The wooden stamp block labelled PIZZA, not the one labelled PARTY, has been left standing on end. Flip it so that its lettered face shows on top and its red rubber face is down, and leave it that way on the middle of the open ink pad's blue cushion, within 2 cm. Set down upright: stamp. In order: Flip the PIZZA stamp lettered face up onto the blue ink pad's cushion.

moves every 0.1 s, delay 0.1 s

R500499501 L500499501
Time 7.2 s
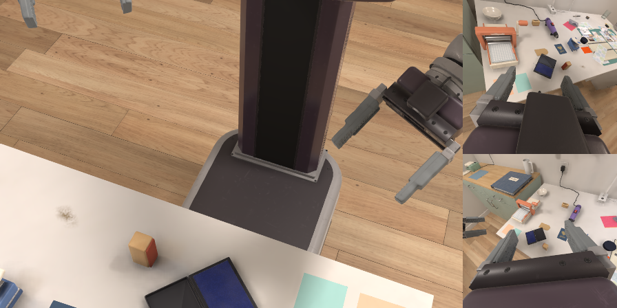C553 R457597372524550417404498471094e462509452 L541638349432549446434489574094e582541379

R499505498500498500500
R499513492501495500497
R498525486503490501500
R497535481504486501497
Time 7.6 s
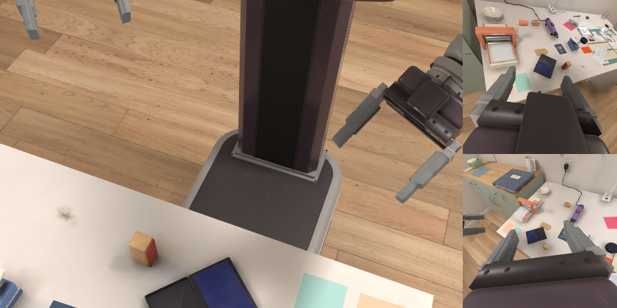C553 R457601369528551419406498466091e460511448 L541638350432549446434489574094e582541379

R496546480504483502500
R497553481504481502497
R498558484505480503500
R498560487505480503496
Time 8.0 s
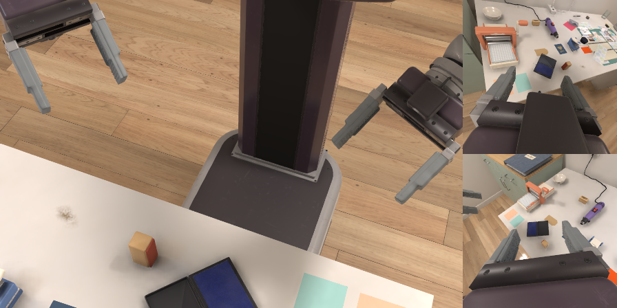C553 R456621361546557432418499443085e447523429 L541638349432549446434489574094e582541379

R499560489504480504500
R499561491504479504497
R498562492504479505500
R497562493503480505497
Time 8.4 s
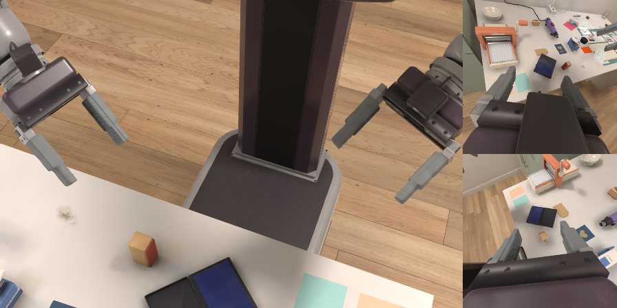C553 R456647356562563453439500420078e437545412 L541638349432549446434489574094e582541379

R498558495503482505500
R499552497502484505497
R499541497501488504500
R499530498
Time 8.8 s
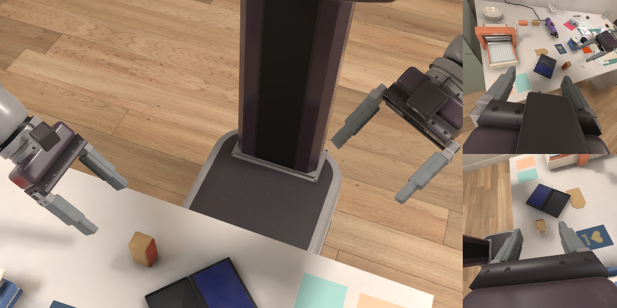C553 R455671354568568473462501407072e434569402 L541638349432549446434489574094e582541379

R499517498
R499507500
hold
R500499501500500501500
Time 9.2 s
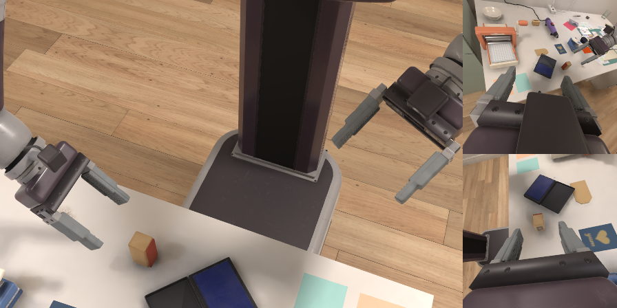C553 R455677353568569475465500406072e434578400 L541638349432549446434489574094e582541379

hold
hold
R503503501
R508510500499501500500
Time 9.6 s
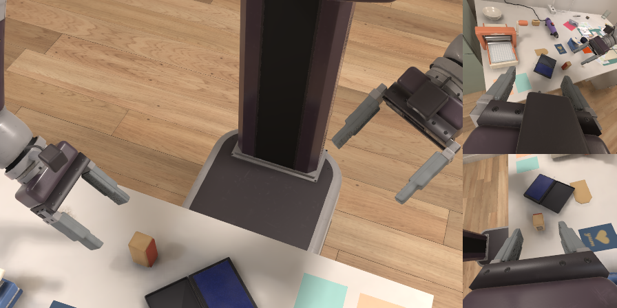C553 R455677353567570475465500406072e434578400 L541638349432549446434489574094e582541379

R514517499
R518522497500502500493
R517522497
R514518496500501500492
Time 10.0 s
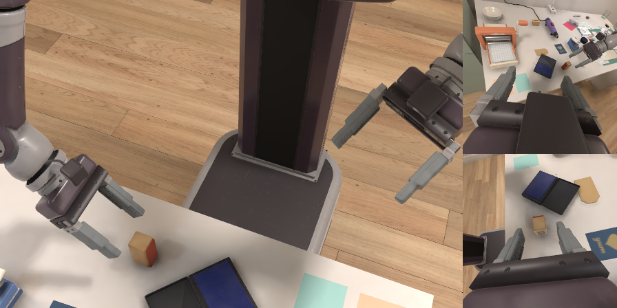C553 R461686352567570474463500407065e437583399 L541638349432549446434489574094e582541379

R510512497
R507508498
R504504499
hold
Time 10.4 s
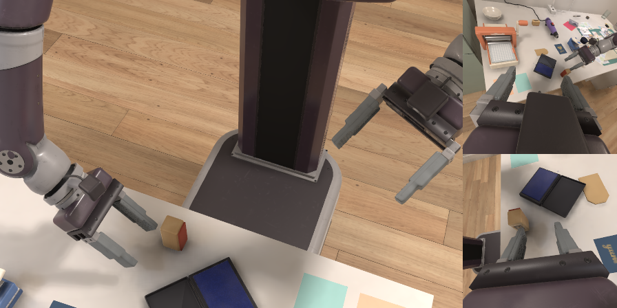C553 R465691351567570473463500407057e440589397 L541638349432549446434489574094e582541379

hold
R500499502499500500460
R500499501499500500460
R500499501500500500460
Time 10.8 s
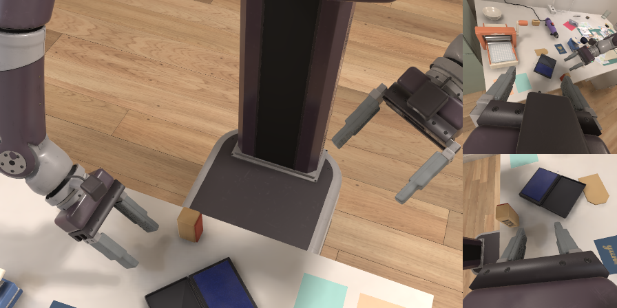C553 R465691351567569473463500407043e441589397 L541638349432549446434489574094e582541379

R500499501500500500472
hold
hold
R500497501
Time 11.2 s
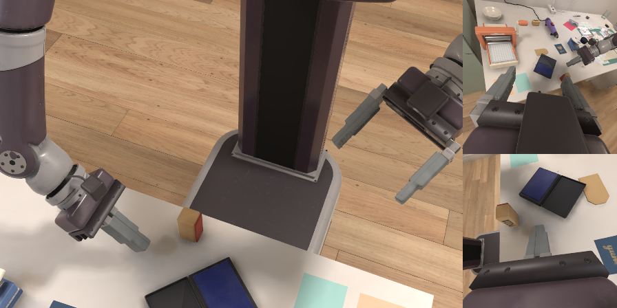C553 R465691351567569473463500407000e441589397 L541638349432549446434489574094e582541379

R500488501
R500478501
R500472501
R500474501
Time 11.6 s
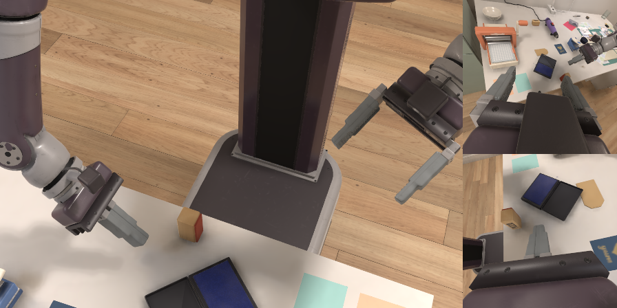C553 R465685351566570473462499407000e441585397 L541638349432549446434489574094e582541379

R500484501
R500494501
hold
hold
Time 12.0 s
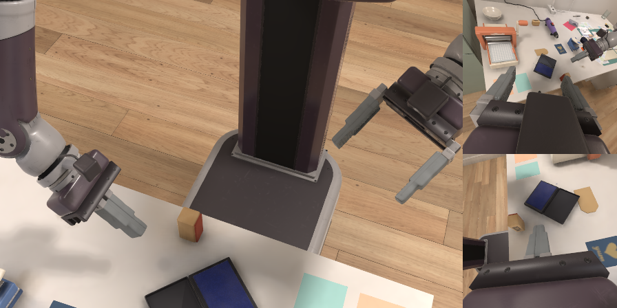C553 R465680351566570473462500407000e441578397 L541638349432549446434489574094e582541379

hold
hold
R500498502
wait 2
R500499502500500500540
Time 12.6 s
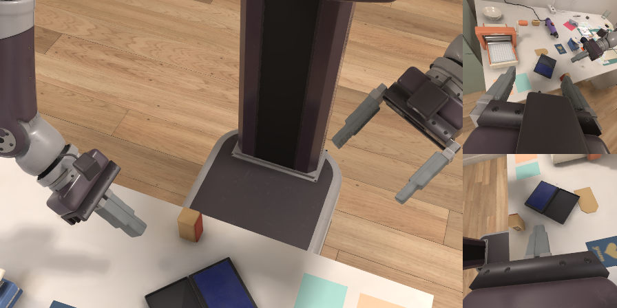C553 R465679351567569473463500407000e441578398 L541638349432549446434489574094e582541379

R502499508500500500540
R505499515500499500540
R508499522500499500540
R510499525500499500532
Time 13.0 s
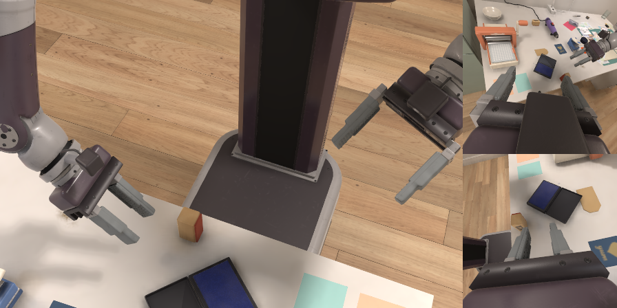C553 R466679354567570473463500407040e441577398 L541638349432549446434489574094e582541379

R512501526
R513503523
R513505515
R512507507
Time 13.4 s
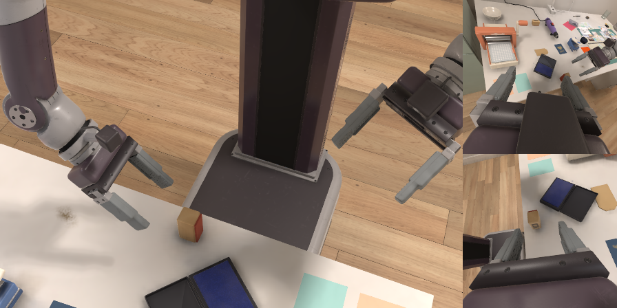C553 R471680363567570473463499407072e442573400 L541638349432549446434489574094e582541379

R510507502
R506505500
hold
hold
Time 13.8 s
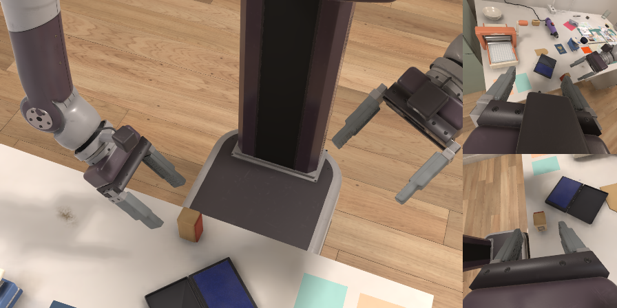C553 R475683365567570474464500407072e444575399 L541638349432549446434489574094e582541379

R500499501
hold
R501500500
R507505498
R513511497500501499496
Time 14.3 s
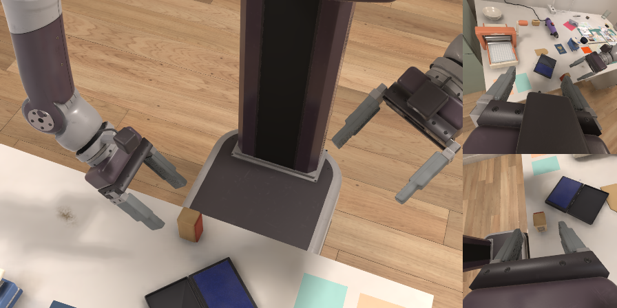C553 R476683364567570474464500407072e444576399 L541638349432549446434489574094e582541379

R515515496
R514514495500501500488
R511510497
R507506498
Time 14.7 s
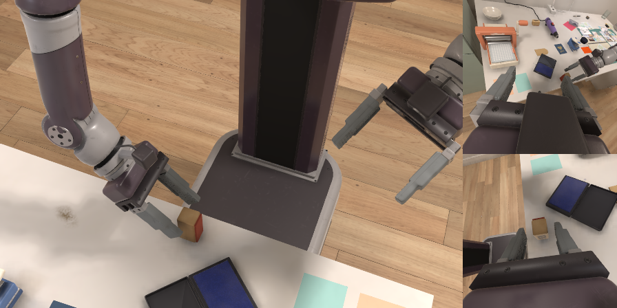C553 R482689362567569474463500407056e448582397 L541638349432549446434489574094e582541379

R503503500
hold
hold
R499499501500501500460
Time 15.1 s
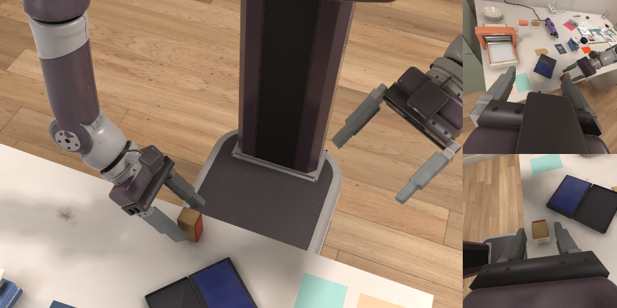C553 R483691362567569473463500407056e450583396 L541638349432549446434489574094e582541379

R500499501500501500460
R500499501500500500460
R500499501499500500490
R499498501499500500490
